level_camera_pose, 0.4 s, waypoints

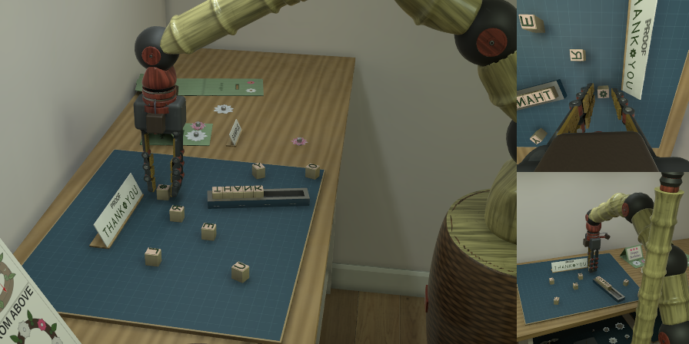R -182 766 1396, 0 100 0, -99 0 13, 36. Base. Camera 811, 0 47 88, 100 -1 0
R455692599500600500401500513036 B500500500

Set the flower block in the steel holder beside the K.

R455692599499600500401499513036
